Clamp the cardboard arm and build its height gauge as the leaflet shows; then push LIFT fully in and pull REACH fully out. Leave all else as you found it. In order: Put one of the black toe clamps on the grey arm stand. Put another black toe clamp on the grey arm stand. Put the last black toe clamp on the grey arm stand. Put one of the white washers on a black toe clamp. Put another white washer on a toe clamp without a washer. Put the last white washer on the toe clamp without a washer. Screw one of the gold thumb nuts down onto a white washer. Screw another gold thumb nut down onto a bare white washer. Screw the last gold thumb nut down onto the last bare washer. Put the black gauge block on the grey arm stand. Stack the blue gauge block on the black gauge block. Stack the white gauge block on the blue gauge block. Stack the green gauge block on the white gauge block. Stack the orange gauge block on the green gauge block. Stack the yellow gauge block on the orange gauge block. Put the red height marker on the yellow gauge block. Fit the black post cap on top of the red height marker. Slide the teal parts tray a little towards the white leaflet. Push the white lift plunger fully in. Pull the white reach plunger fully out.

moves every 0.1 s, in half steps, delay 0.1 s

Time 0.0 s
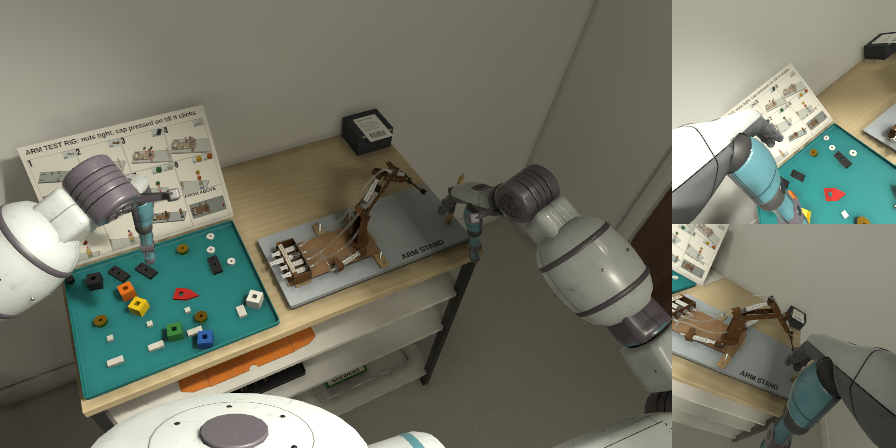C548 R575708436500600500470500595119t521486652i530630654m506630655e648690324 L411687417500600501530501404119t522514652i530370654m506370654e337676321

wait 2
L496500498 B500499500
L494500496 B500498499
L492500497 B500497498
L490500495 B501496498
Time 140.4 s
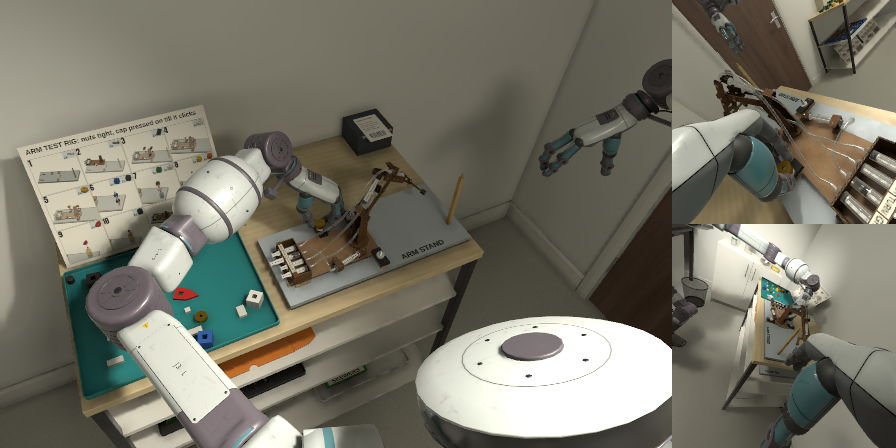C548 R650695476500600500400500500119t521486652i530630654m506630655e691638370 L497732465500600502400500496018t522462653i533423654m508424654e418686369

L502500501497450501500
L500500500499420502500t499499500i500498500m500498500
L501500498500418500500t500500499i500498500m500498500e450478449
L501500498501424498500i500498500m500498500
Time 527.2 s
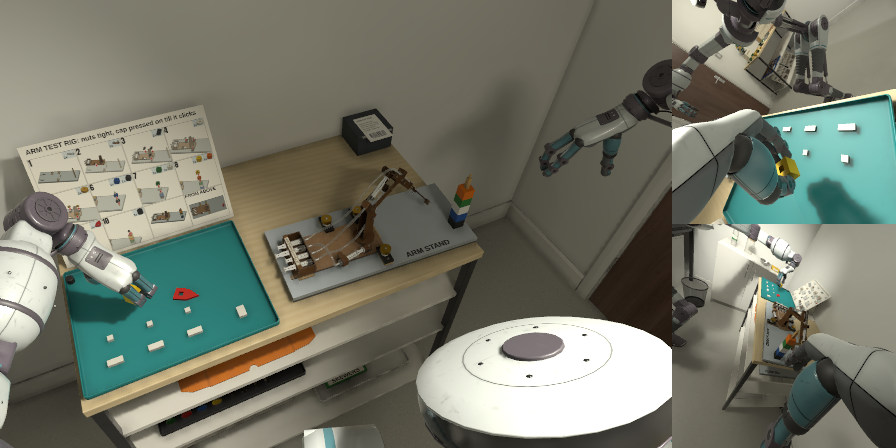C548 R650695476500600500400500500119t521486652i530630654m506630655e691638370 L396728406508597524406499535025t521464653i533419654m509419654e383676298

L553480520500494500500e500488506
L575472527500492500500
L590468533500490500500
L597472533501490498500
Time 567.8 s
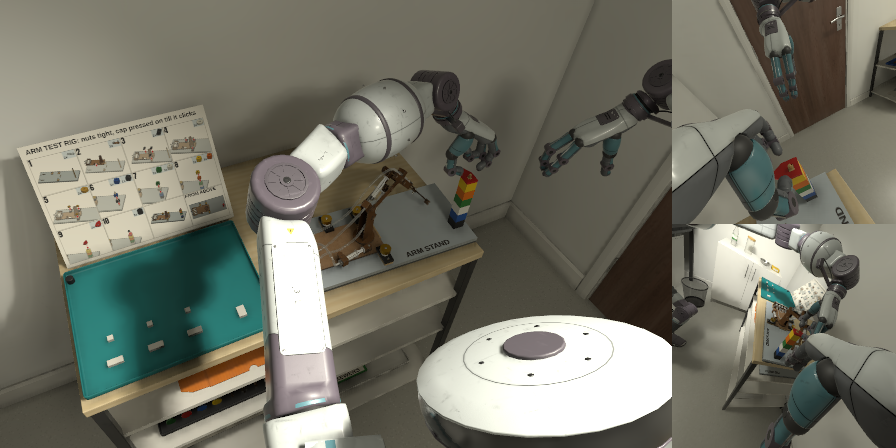C548 R650695476500600500400500500119t521486652i530630654m506630655e691638371 L587698478504599484408497461023t524472633i525412636m509445593e481647398

L438466487
L420472484
L416478483e426484474
L421484482
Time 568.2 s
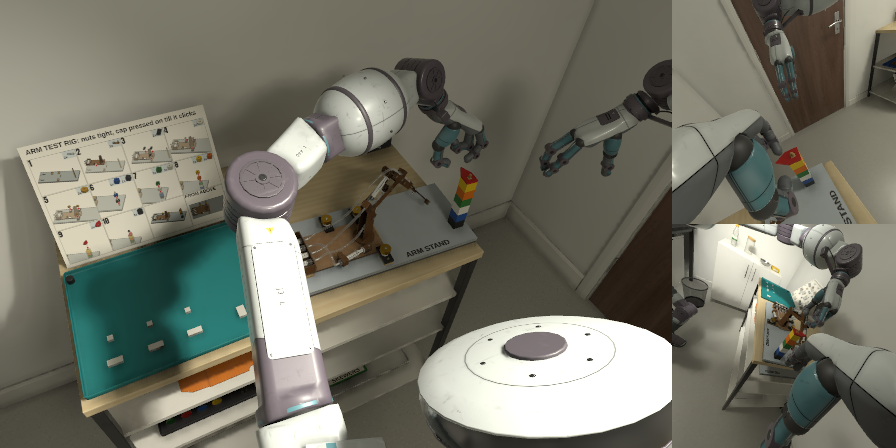C548 R650695476500600500400500500119t521486652i530630654m506630655e691638370 L574690475504599485408497460023t524472633i525412636m509445593e470643395

L433488485
L443496487
L456502491e464498483
L468504493
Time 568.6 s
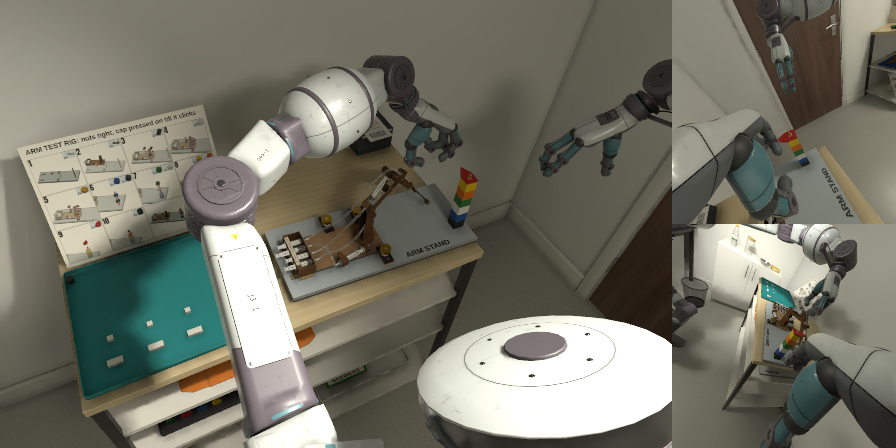C548 R650695475500600500400500500119t521486652i530630654m506630655e691638370 L559688472504599485408497460023t524472633i525412636m509445593e457642390

L478504495
L482504497
L488504497
L492504499
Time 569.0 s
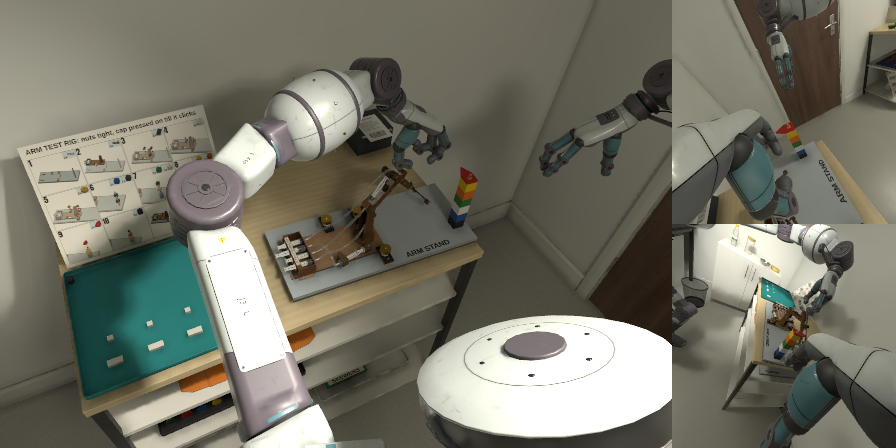C548 R650695476500600500400500500119t521486652i530630654m506630655e691638370 L553689471504599484408497460023t524472633i525412636m509445593e452642388

hold
L498502499
hold
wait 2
Lt505497501i500496502m500500501
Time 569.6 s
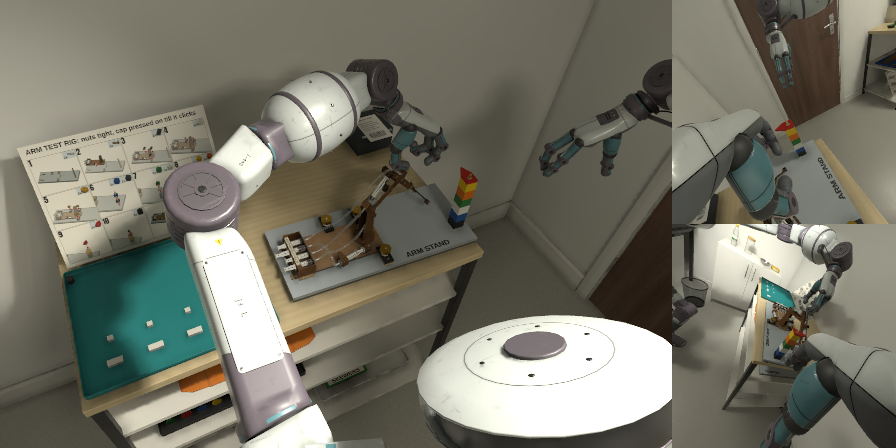C548 R650695476500600500400500500119t521486652i530630654m506630655e691638371 L552689470504599484408497461023t524472633i525412636m509445593e451642387

Lt532481503i499475508m499501518
Lt555458494i502442504m497464555
Lt556437477i506429490m497400553
Lt529427461i510445482m499375517
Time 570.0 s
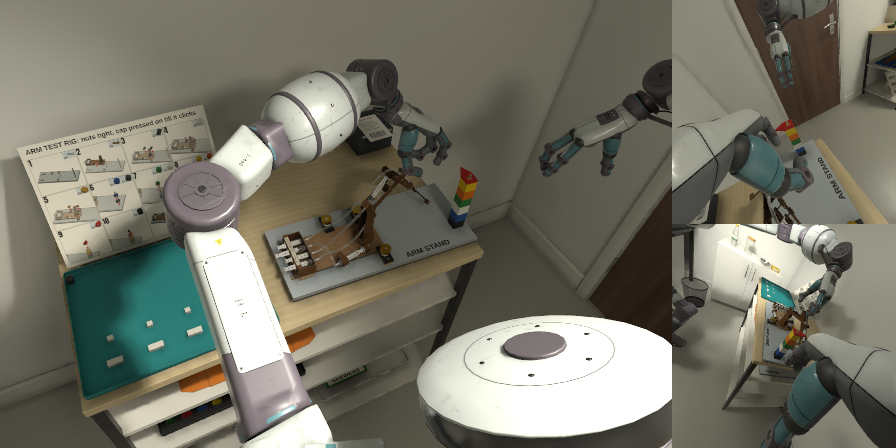C548 R650695476500600500400500500119t521486652i530630654m506630655e691638371 L552689470504599484408497460024t567446635i525370644m507432634e451642387

Lt496438462i510471483m501405483
Lt487463474i507488490
Lt493487488i502500500m500491493
Lt498508506i494527521m499525515
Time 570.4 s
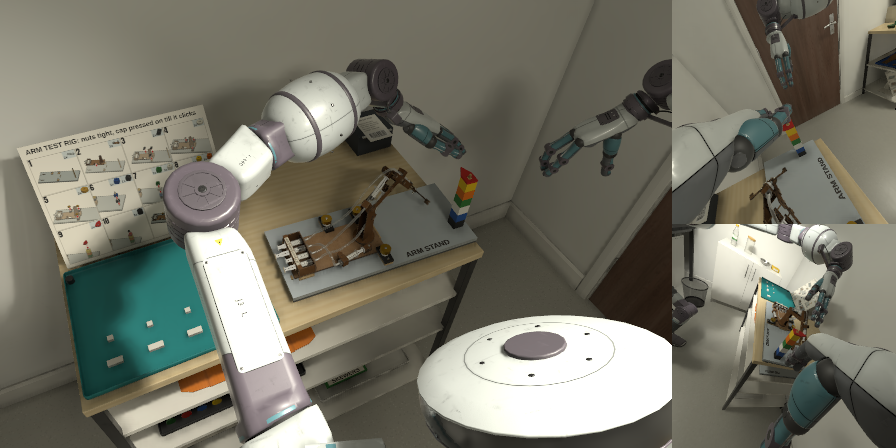C548 R650695476500600500400500500119t521486652i530630654m506630655e691638370 L552689470504599484408497461033t579376592i536328624m507317633e451642387

Lt492527517i489566534m499583519
Lt477544517i491599525m501619480
Lt462553504i497582509m503596448
Lt463542492i500547497m502546447
